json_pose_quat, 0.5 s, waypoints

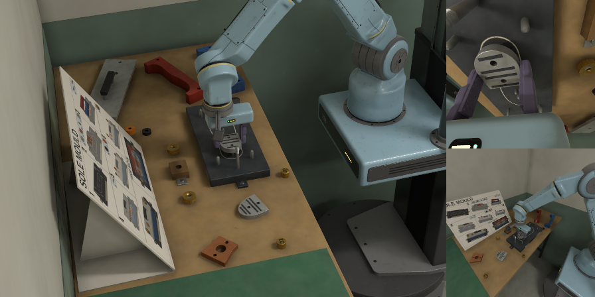R 530 175 54, 1 0 -100, 100 -2 1, 49. Base. Camera 808 1521 1106, -16 -77 -62, -97 24 -4
{"arm": {"position": [0.530, 0.175, 0.054], "rotation": [0.005, 0.713, 0.701, 0.003], "gripper": 0.049}, "base": [0.000, 0.000, 0.000]}

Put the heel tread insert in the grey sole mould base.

{"arm": {"position": [0.528, 0.174, 0.044], "rotation": [0.004, 0.712, 0.702, 0.003], "gripper": 0.039}}
